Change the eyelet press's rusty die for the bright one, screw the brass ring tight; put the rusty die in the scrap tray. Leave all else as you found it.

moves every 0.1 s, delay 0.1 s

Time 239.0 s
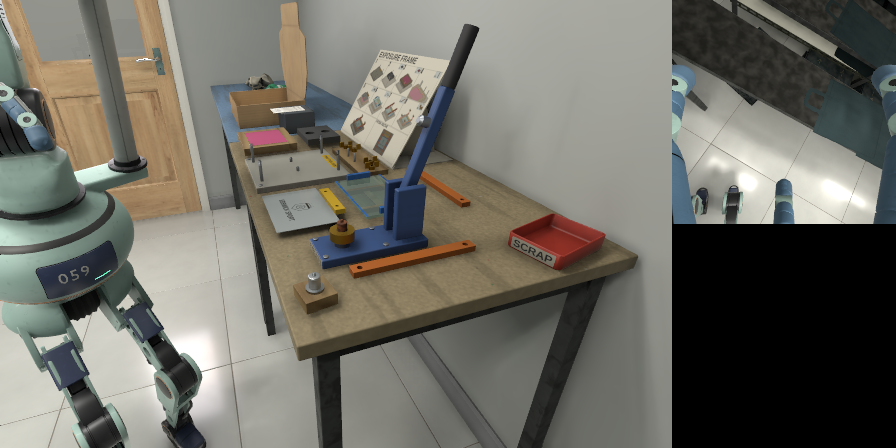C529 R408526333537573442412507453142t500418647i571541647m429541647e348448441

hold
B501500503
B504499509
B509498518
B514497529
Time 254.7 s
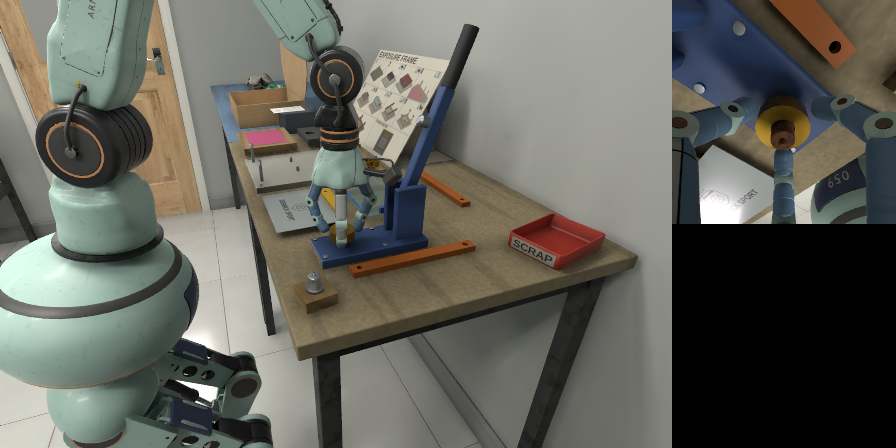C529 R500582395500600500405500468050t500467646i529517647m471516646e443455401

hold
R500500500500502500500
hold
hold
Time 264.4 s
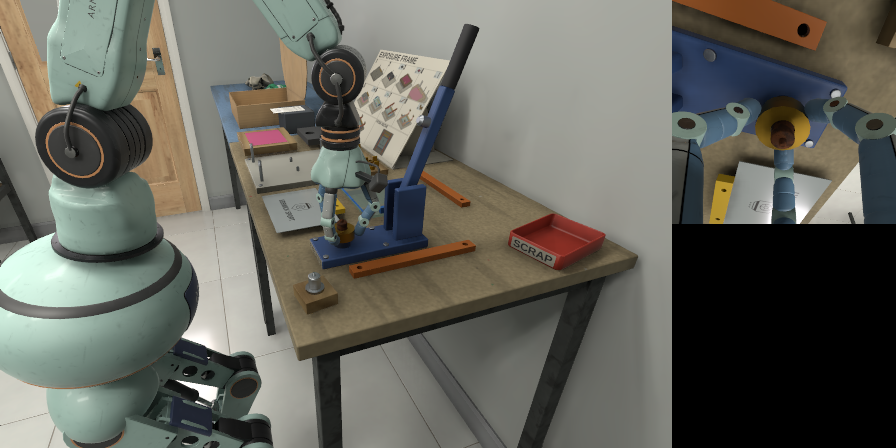C529 R501582396500600500401500488039t500471647i524513647m477513647e443455401

Rt500524489m526485484
R500499500500496499500t500523490
R500499500500475499500i473485485
R500499500500453500500i474484485
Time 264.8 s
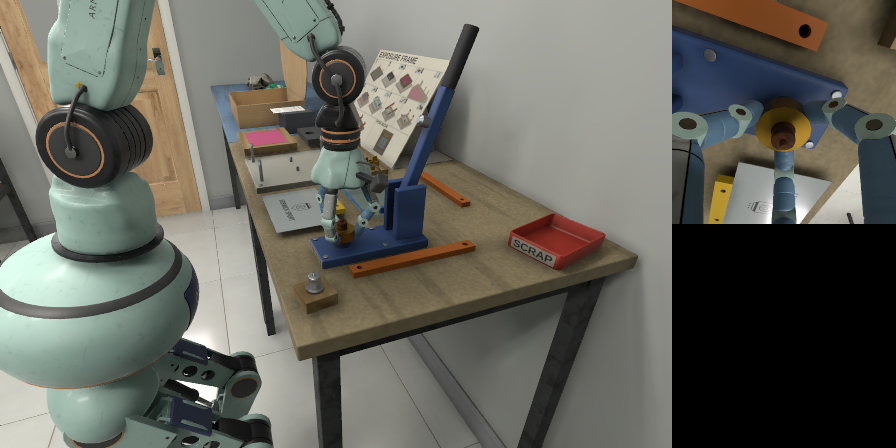C529 R501582396500600500402500481036t500473646i522513646m478512646e443455401

R500499500500443500500
R499499500501441500500t500525488i471482482m529483482
R499499500501440500500t500528486i468480478m533482478
R500499501501439499500t500531484i465479475m535480475
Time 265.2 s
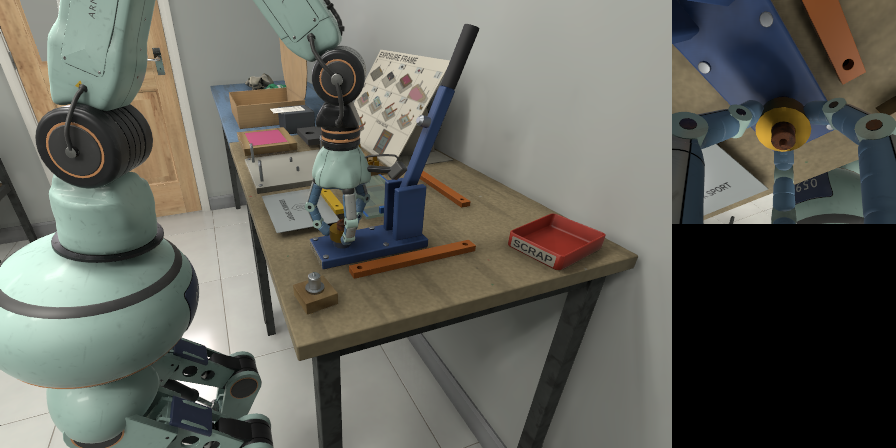C529 R501582395500600500439500421036t500473646i522513646m478513646e443455401

R499499501501440499500
R499499500501440500500t500530484i465478475
R499499500501440500500
R499499501501440500500
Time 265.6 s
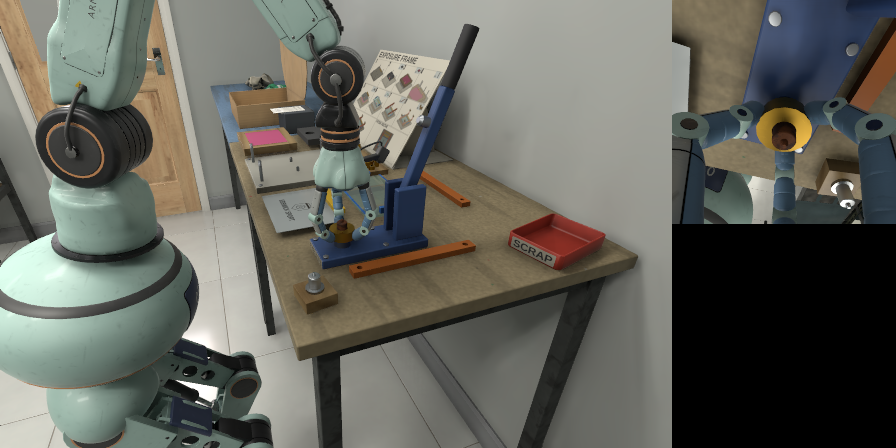C529 R501582395500600500535500406036t500474646i522513646m478513646e443455401

R499499501501439500500
R499499500501439500500
R499499500501440500500
R499499501500441500500
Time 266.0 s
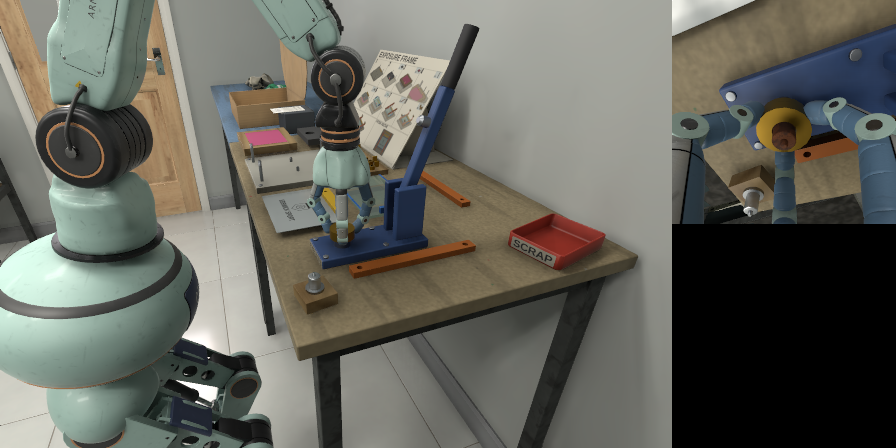C529 R501582395501600500596499470036t500474646i522513646m478513646e443454401

R499499501500441501500
R499499500501441501500
R499499500501440501500
R498499500500439500500
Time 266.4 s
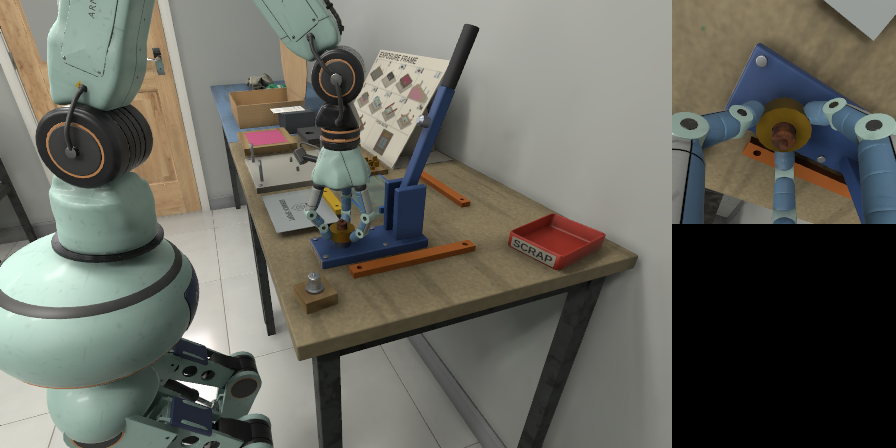C529 R501582395500600500589500545036t500474646i522513646m478513646e443455401

R498499500500439500500
R499499500500439501500
R499499500500440501500
R499499500500440500500
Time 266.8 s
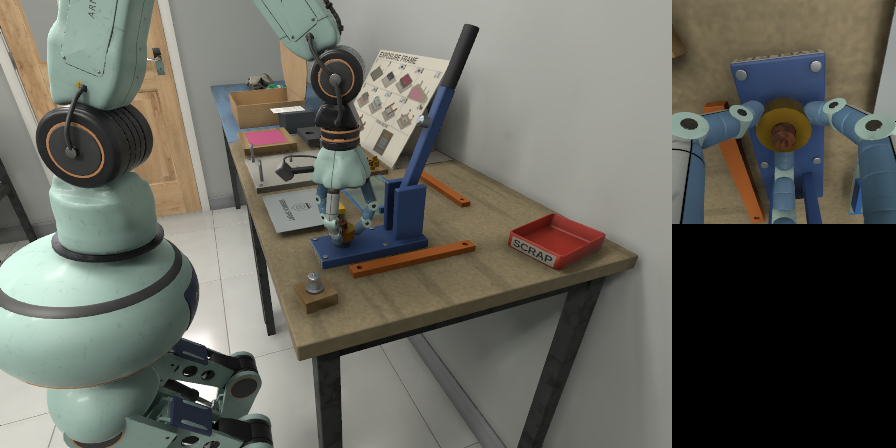C529 R501582396500600500508500600036t500474646i522513646m478513646e443455401

R499499500500441500500
R499499500500441500500
R499499500500439500500
R499499500500443500500
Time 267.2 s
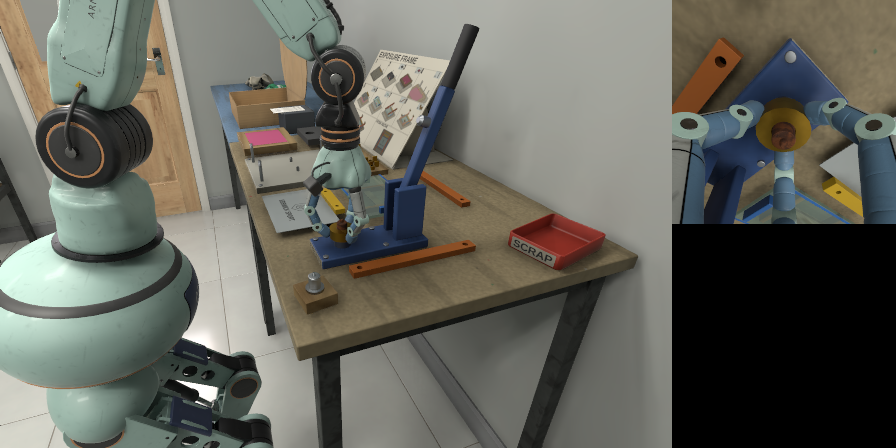C529 R501582396500600500428500569035t500474646i522513646m478513646e443455401

R499499500500464500500
hold
hold
R499499500500500500500
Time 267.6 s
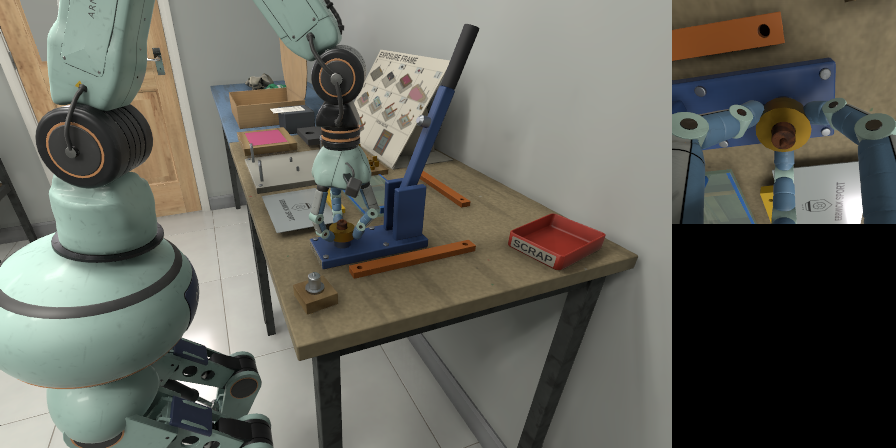C529 R501582396500600500405500533035t500474646i522513646m478513646e443455401

hold
hold
R499499500500502500500t500523489i472482483m528484483
R499499500500503500500t500508497i490493496m511494496
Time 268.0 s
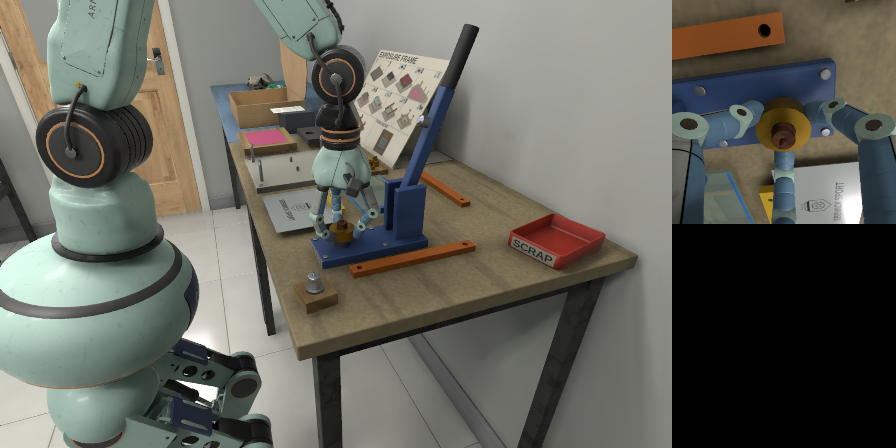C529 R501582396500600500405500532036t500474646i522513646m478513646e443455401

R499499500499508500500t500499500i501501500m499500500
R499499500499516500500t500497500i502502500m497501500
R500499499500532500500t500496500i504503500m496502500
R500499499500546500500t500495500i505504500m494503500
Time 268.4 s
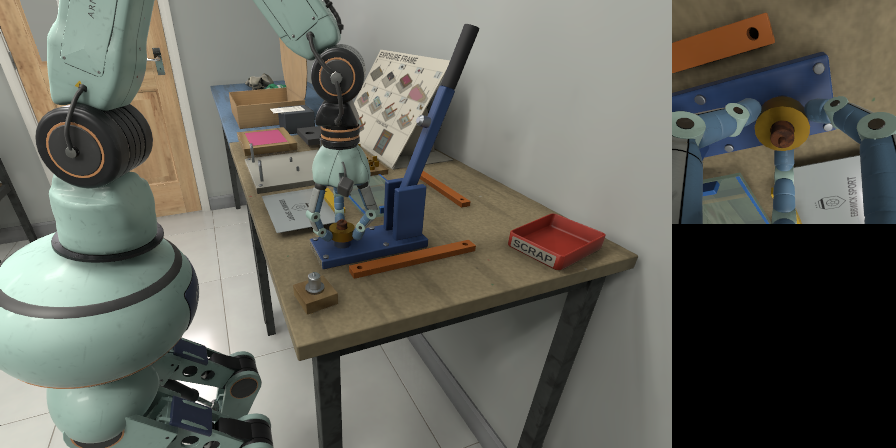C529 R500581396500600500417500556043t500469647i525514646m475514646e443454401

R500499500499554500500t500495500m494503500
R500499500499555500500t500498500i503502500
R500500500500555500500i501500500m499501500
R500500500500554500500t500501500
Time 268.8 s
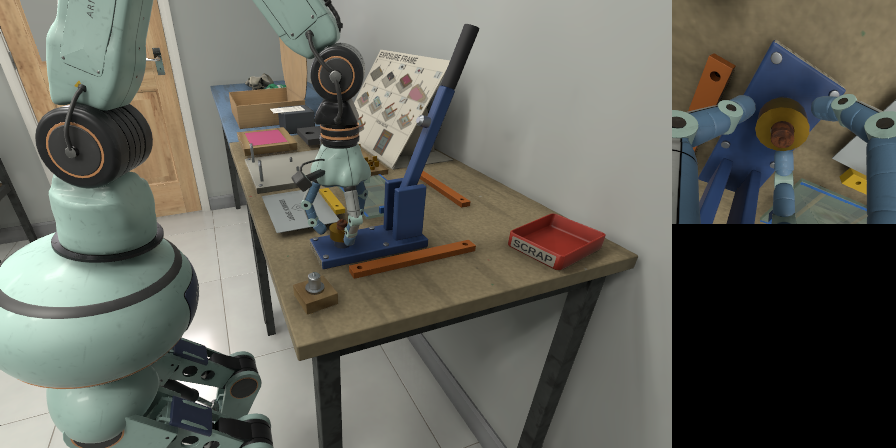C529 R500581395500600500483500598053t500466647i529517646m470517647e442454401

R500500500500555500500
R500499500500553500500
R500499500500554501500
R500499500500554501500
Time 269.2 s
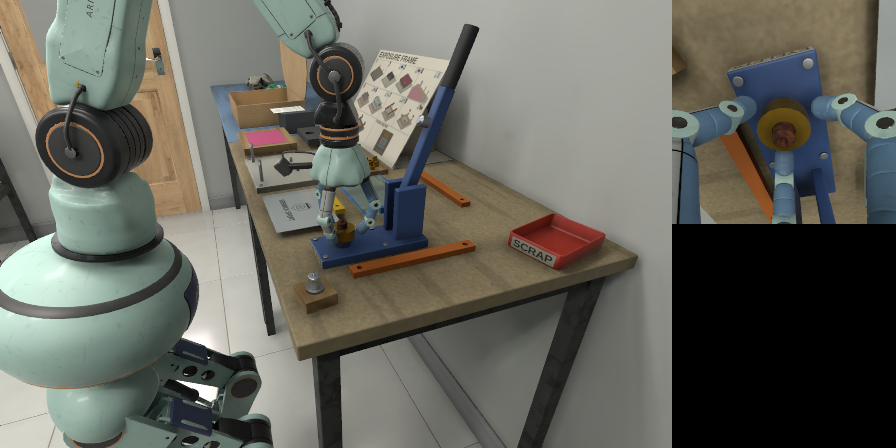C529 R500581395500600500559500581052t500466647i529517646m471517647e442454401

R501500500499555500500
R500500500499550500500
R500500500500533500500
hold
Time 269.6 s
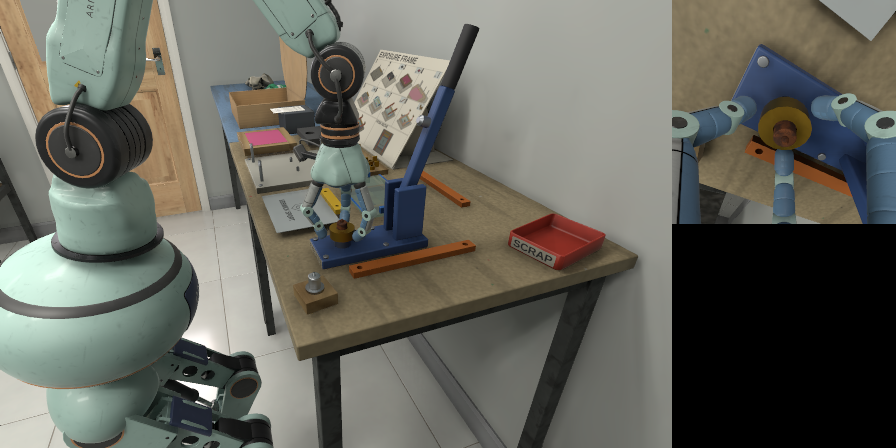C529 R500581396500600500596500528052t500466647i529517646m471517647e442454401

hold
hold
Rt500505500i496498500m504497500
hold
Rt500505500i496498500m504497500
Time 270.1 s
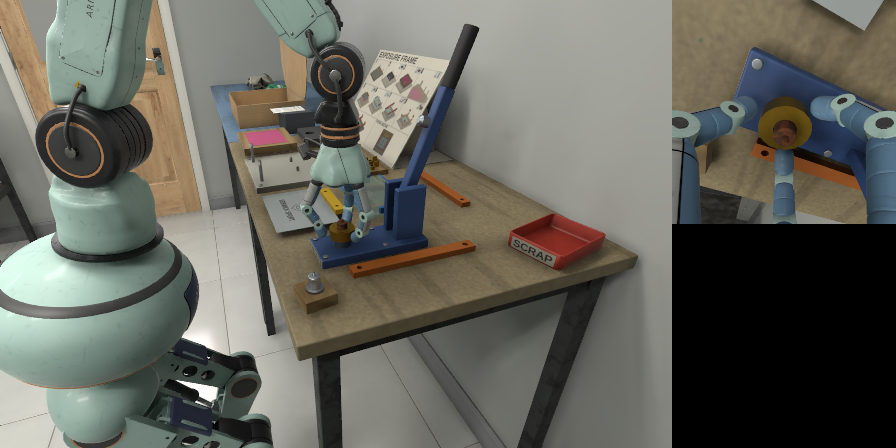C529 R501581395500600500597500524046t500470647i527515646m473515647e442454401

Rt500505500i496498500m504498500
Rt500505500i496498500m504498500
Rt500505500i499499500m501500500
Rt500506498i493496497m508496497
Rt500517492i478487489m522487489
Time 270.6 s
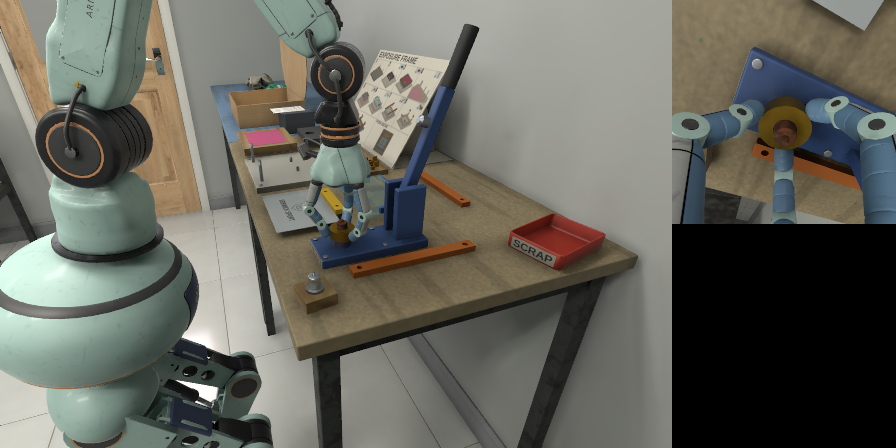C529 R500581395500600500597500524038t500475647i524514646m476514646e442454401

Rt500527485i466481478m534480477
Rt500529483i464479475m536479474
R500499500500487500500t500528484m536480475
R500499500500465500500i465480476
R500499500500449500500t500527485
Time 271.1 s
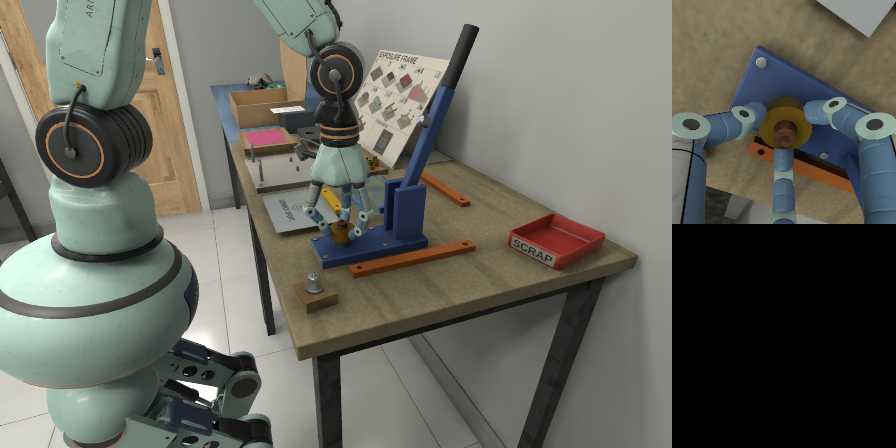C529 R500581395500600500589500546035t500476646i523513646m477513646e442454401

R500499500501443500500
R500499501501443500500
R500499501500442500500
R500498501500443500500
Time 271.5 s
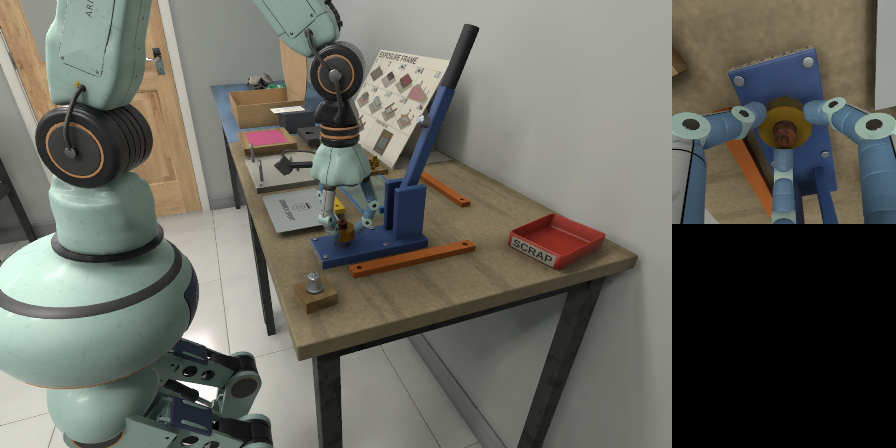C529 R501581395500600500524500597035t500476646i522513646m477513646e442454401

R500498501500442500500
R500498501500442500500
R500498501500442500500
R499499501501443500500
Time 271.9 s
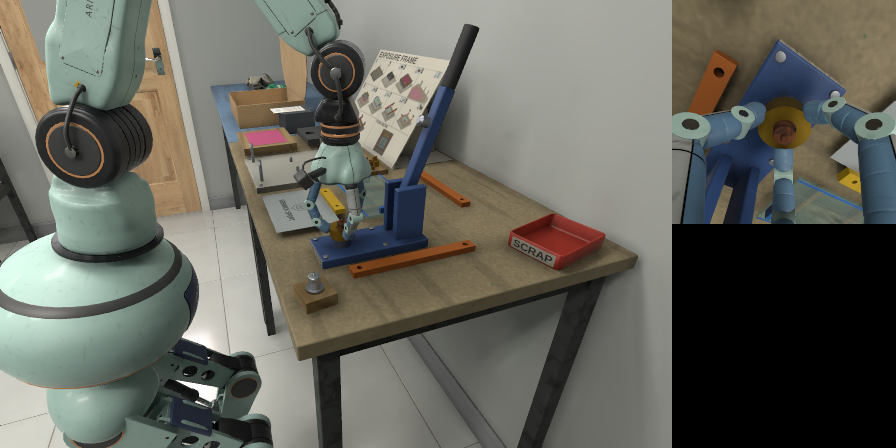C529 R501580395500600500442500581035t500476646i522512646m477513646e442454401

R499499501501443500500
R499499500500456500500
R499500501500479500500i465482476m535481476
R499500501
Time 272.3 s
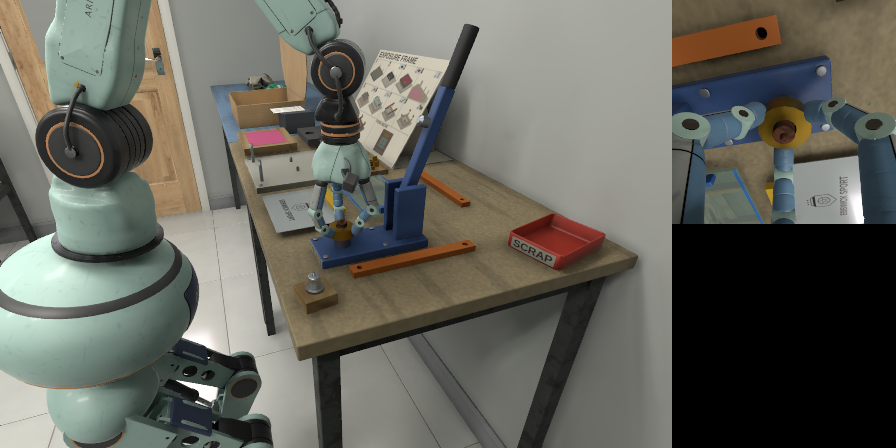C529 R501580395500600500406500533035t500476646i523512646m477513646e441454401

hold
R499500501500500501500
hold
hold
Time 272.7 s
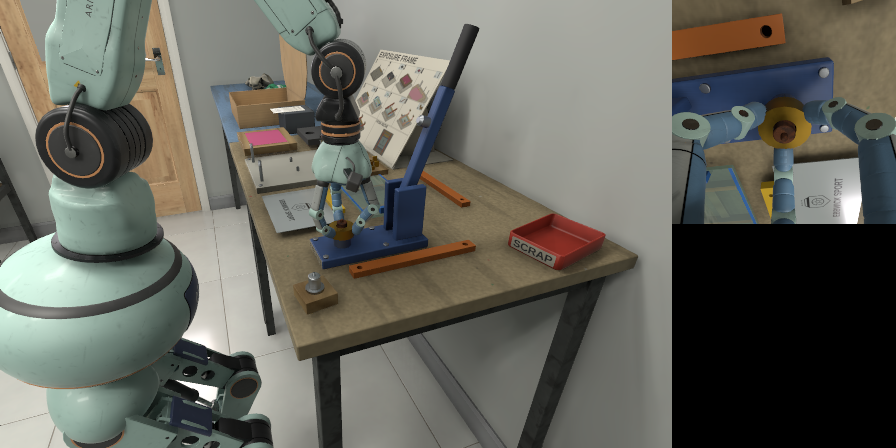C529 R501580395500600500405500532035t500476646i522513646m477513646e442454401

R498500500500502500500t500515494i481490491m520489491
R498500500500503500500t500499500i499500500m501500500
R499500501500508500500t500498500i502501500m498501500
R499500500500516500500t500496500i503502500m497502500
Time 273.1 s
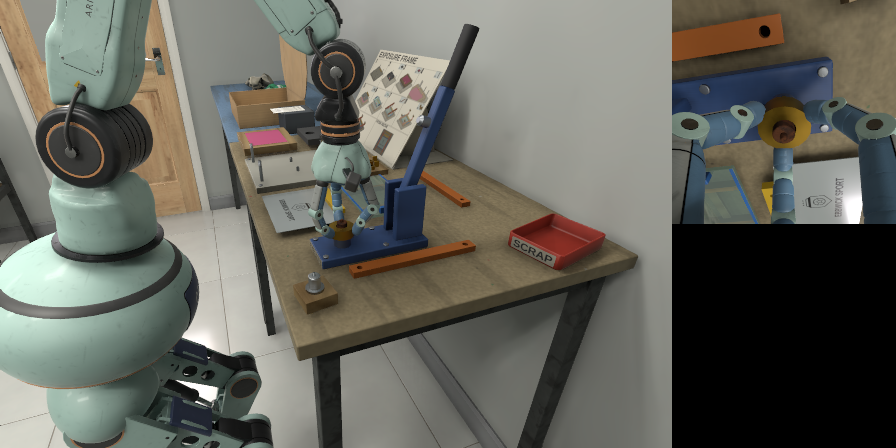C529 R501580396500600500407500537039t500473646i524513646m476513646e441454401

R499500500500531501500t500495500i504503500m495503500
R500500500500544501500t500494500i504503500m496503500
R500501500500548500500t500496500
R500501500500549500500m499501500
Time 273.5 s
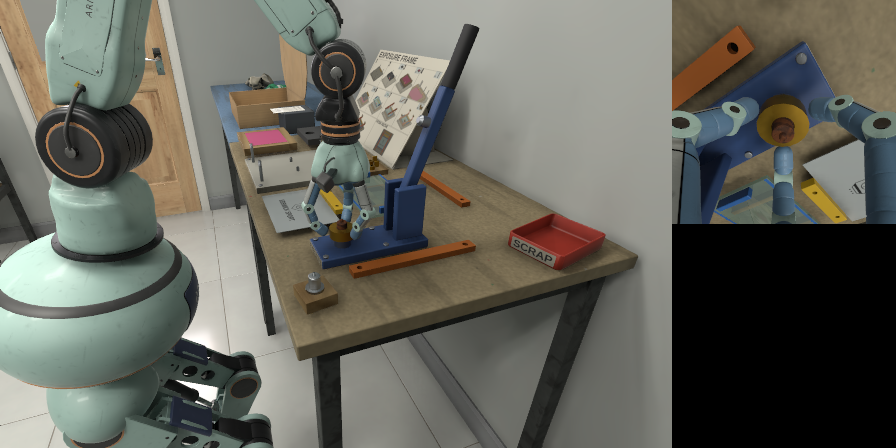C529 R501580395500600500442500581050t500467646i528516646m471516646e442454401

R500500500499550500500
R500500500499550500500
R500501500500550500500
R500501500500550500500
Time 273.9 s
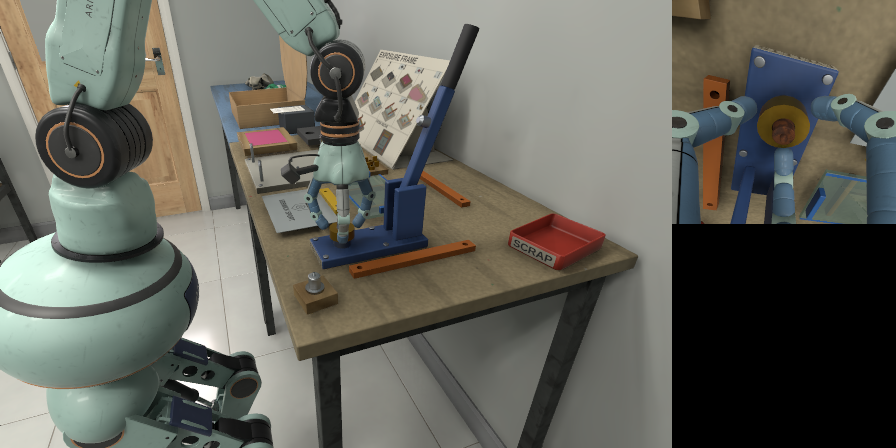C529 R500580396500600500513500599051t500467646i529517646m471516646e442454401

R500500500500550500500
R500500500500547500500
R500500500500530500500
hold
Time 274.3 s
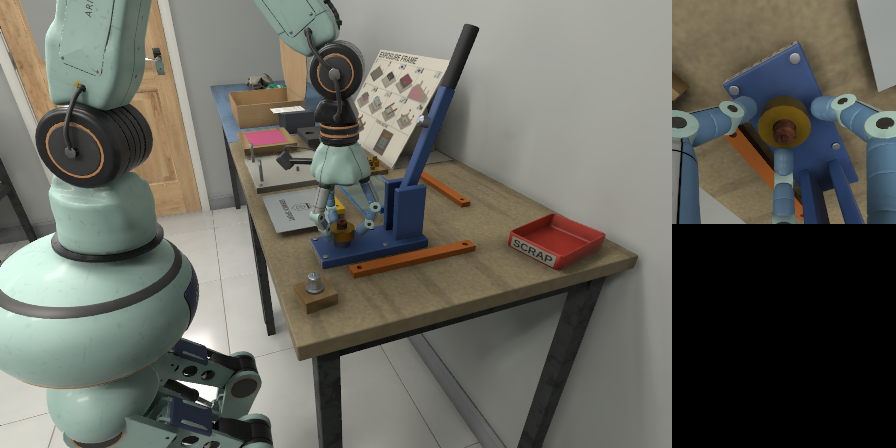C529 R500580395500600500568500573051t500467646i529517646m471516646e442454401

R500500500500502501500
hold
hold
Rt500504500i496498500m504498500
